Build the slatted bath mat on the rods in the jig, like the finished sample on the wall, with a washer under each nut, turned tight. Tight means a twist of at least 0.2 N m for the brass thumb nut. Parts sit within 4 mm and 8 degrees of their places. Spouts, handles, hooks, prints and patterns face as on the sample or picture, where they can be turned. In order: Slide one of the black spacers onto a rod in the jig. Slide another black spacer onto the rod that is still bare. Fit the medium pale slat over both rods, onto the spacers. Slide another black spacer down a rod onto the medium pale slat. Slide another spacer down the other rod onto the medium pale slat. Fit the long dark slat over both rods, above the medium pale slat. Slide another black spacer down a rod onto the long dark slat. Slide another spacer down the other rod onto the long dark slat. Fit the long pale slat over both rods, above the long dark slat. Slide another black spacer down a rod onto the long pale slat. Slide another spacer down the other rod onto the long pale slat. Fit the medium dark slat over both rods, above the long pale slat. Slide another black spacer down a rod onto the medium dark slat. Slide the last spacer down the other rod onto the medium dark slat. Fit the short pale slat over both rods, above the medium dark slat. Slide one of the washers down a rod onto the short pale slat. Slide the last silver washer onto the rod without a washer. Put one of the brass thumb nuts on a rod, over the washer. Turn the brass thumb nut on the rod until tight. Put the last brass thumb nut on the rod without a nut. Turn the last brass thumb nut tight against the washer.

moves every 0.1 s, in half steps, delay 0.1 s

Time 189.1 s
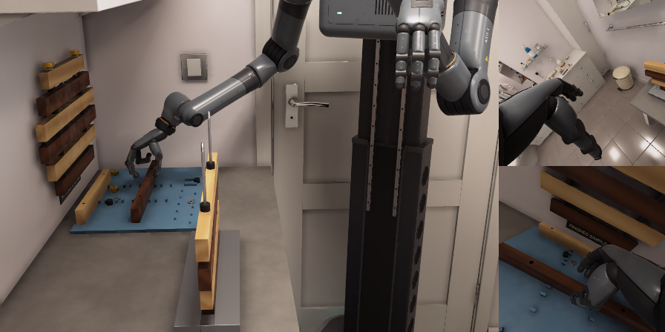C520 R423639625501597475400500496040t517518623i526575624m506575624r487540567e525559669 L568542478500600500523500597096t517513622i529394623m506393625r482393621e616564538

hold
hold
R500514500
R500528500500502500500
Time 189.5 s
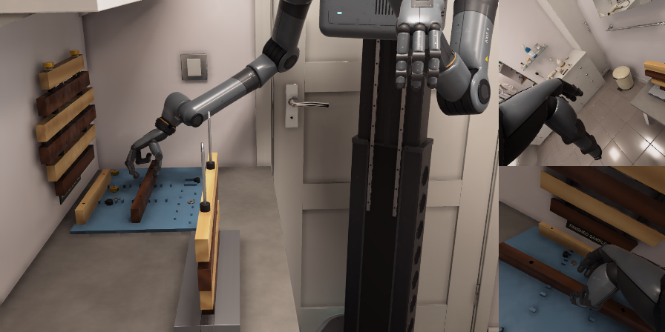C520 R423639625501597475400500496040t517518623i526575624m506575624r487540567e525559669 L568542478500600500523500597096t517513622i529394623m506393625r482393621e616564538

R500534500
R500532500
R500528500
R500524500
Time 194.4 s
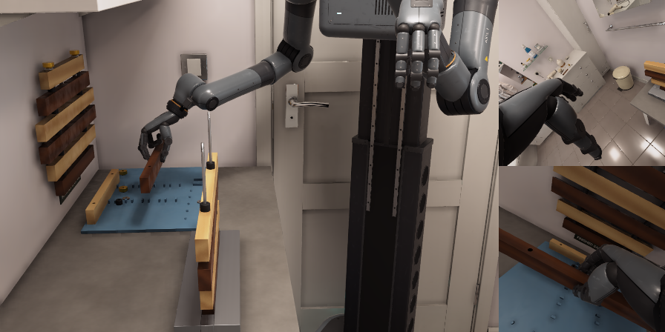C520 R435621611500597475400500497016t517530623i525563624m506563624r487542557e536560670 L568542478500600499523500597096t517513622i529394623m506393625r482393621e616564538

R524446409
R522446410
R522444410
R524442411
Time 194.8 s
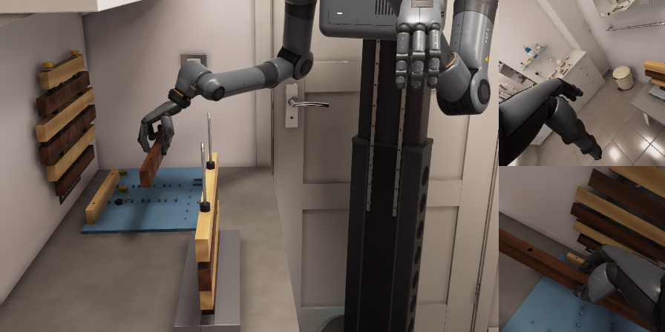C520 R440609591500597475400500497016t517530623i525563624m506563624r487542557e535565661 L568542478500600499523500597096t517513622i529394623m506393625r482393621e616564538

R526442411
R528442411e474514452
R528440413e462510455
R527438417e452506458
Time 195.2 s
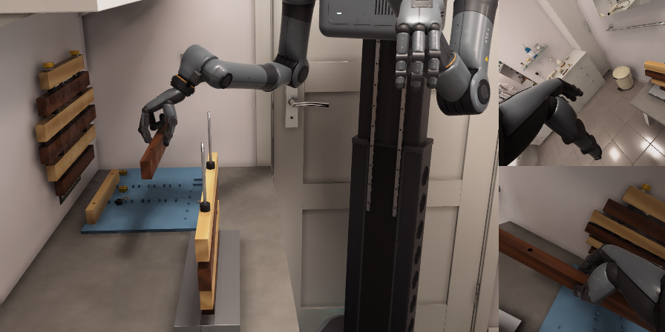C520 R446597571500597475400500497016t517530623i525563624m506563624r487542557e530569650 L568542478500600500523500597096t517513622i529394623m506393625r482393621e616564538

R529438417e455506448
R529438417e466506435
R531438417e471502424
R535438416e469498425
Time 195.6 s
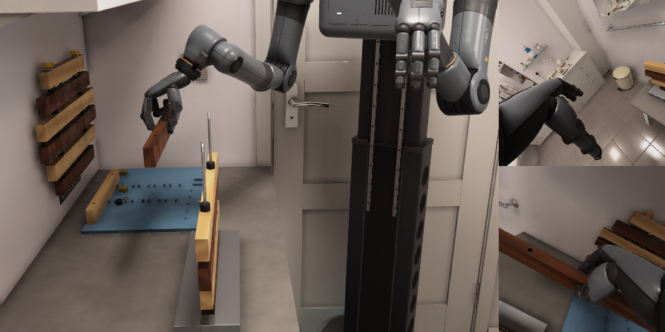C520 R452583553500597475400499497016t517530623i525563624m506563624r487542557e521570638 L568542478500600499523500597096t517513622i529394623m506393625r482393621e616564538

R538438416e459492429
R539440418e458486432
R541442422e471484424
R545446422e471478424
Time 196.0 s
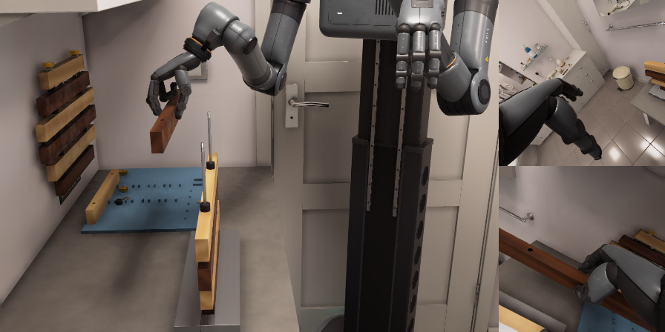C520 R460570535500597476400499497016t517530623i525563624m506563624r487542557e513568622 L568542478500600500523500597096t517513622i529394623m506393625r482393621e616564538

R551448419e469472429
R557452420e481470425
R561460424498500500500e482470431
R560470428e490470437
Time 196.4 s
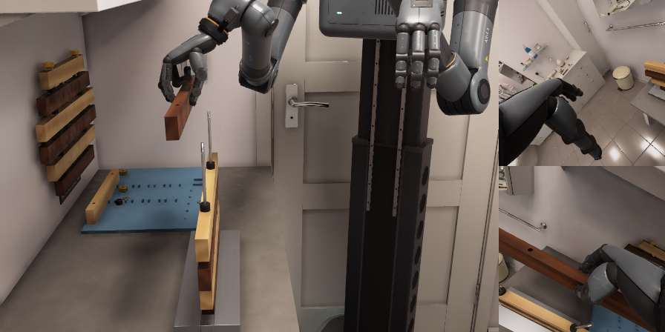C520 R471559517500597476400499497016t517530623i525563624m506563624r487542557e507562605 L568542478500600499523500597096t517513622i529394623m506393625r482393621e616564538

R543488446e504480453
R526510472
R509518491
R502510500
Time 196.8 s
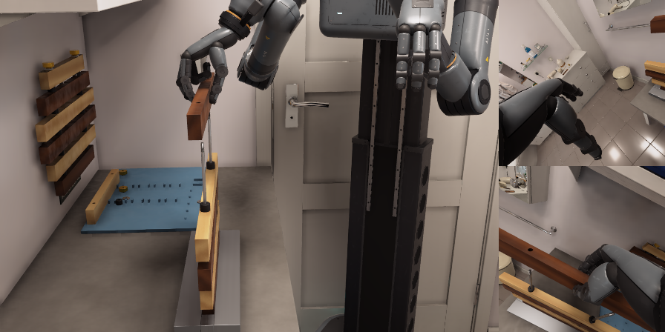C520 R481557505500597475400499497016t517530623i525563624m506563624r487542557e507558595 L568542478500600500523500597096t517513622i529394623m506393625r482393621e616564538

hold
R500500500
hold
hold
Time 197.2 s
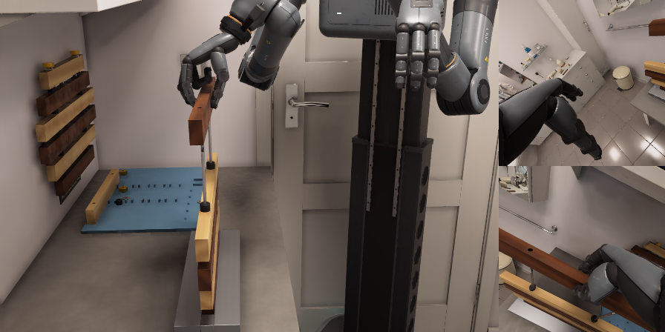C520 R481559505500597475400499497016t517530623i525563624m506563624r487542557e507559595 L568542478500600500523500597096t517513622i529394623m506393625r482393621e616564538

hold
hold
hold
hold
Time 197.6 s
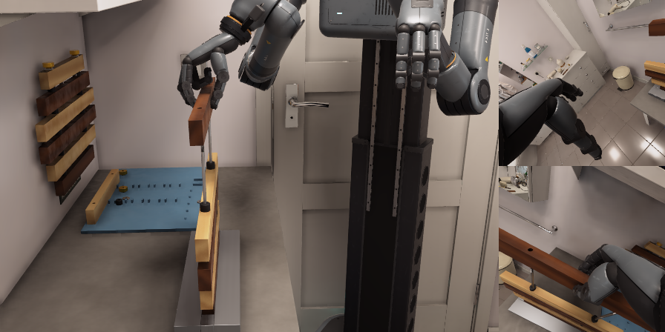C520 R481559505500597475400499497016t517530623i525563624m506563624r487542557e507559595 L568542478500600500523500597096t517513622i529394623m506393625r482393621e616564538

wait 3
R500500502
R500504504502500502500
R502508504
R502510502500498502500
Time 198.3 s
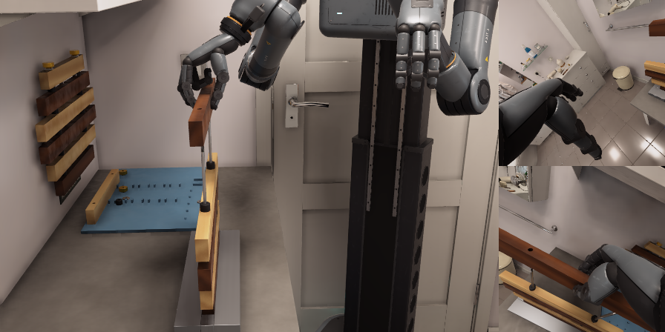C520 R481559505499597476400499497016t517530623i525563624m506563624r487542557e507559596 L568542478500600500523500597096t517513622i529394623m506393625r482393621e616564538

R500510500e489500509
R500508502e485498509
R500508502
R500508500
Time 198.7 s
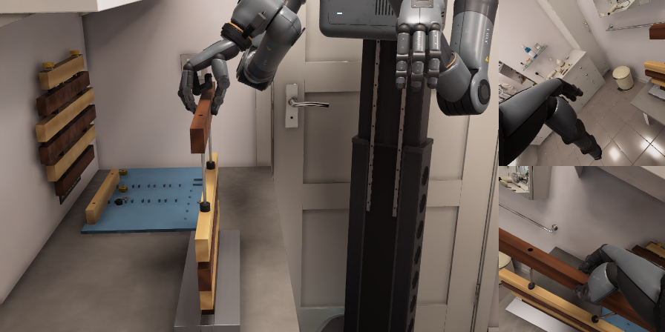C520 R481562505499597476400498496016t517530623i525563624m506563624r487542557e506559598 L568542478500600500523500597096t517513622i529394623m506393625r482393621e616564538

R500508500
R502510502
R502510502
R500508500
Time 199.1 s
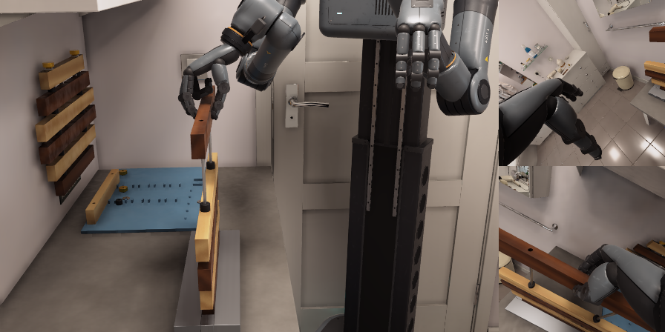C520 R481564505499597476400498496016t517530623i525563624m506563624r487542557e506560599 L568542478500600500523500597096t517513622i529394623m506393625r482393621e616564538

R500508500
R500510502
R500510502
R500508500
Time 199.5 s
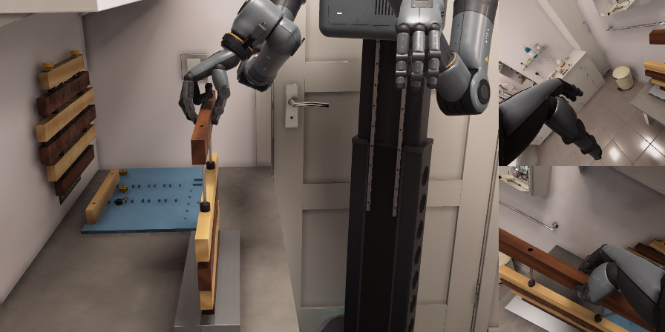C520 R481567505499597476400498496016t517530623i525563624m506563624r487542557e506560600 L568542478500600500523500597096t517513622i529394623m506393625r482393621e616564538

R500508500
R500510502
R500510502
R502508502
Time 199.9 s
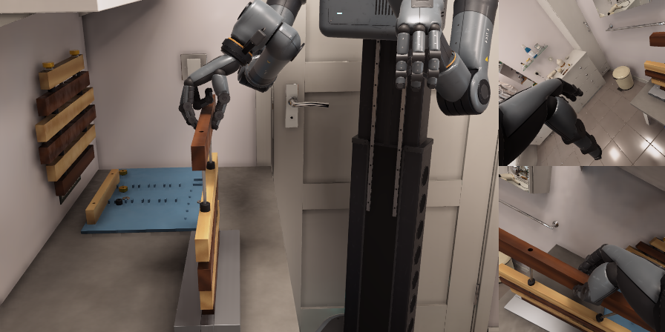C520 R481569505499597476400498496016t517530623i525563624m506563624r487542557e507561601 L568542478500600500523500597096t517513622i529394623m506393625r482393621e616564538

hold
hold
R500498500
hold
R500504500
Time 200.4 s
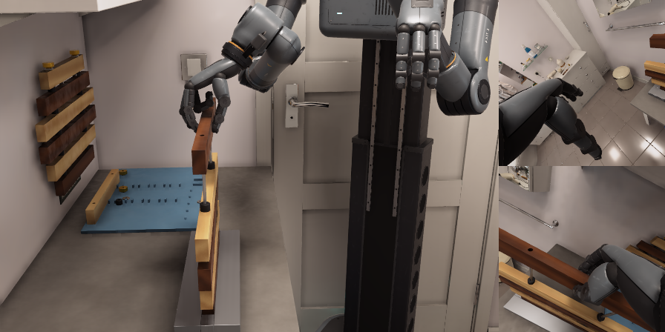C520 R481571505499597476400498496016t517530623i525563624m506563624r487542557e507561601 L568542478500600500523500597096t517513622i529394623m506393625r482393621e616564538

R500518500
R500540500
R500564500500498502500
R500574500e502508522
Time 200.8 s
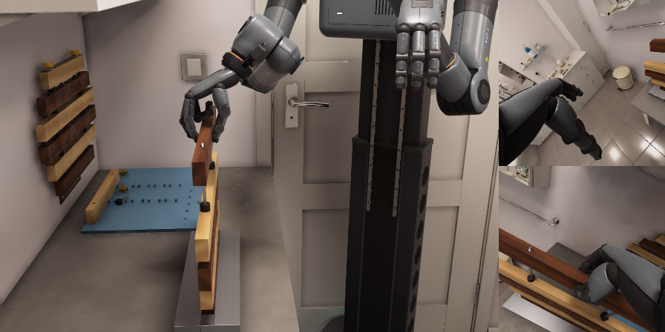C520 R481577505499597476400498496016t517530623i525563624m506563624r487542557e508562602 L568542478500600500523500597096t517513622i529394623m506393625r482393621e616564538

R500564502500500500500
R500548502t501514496i499492498m500492497
R500532500t500502500i500499500m500498500
R502514500t500499500i500501500m500501500
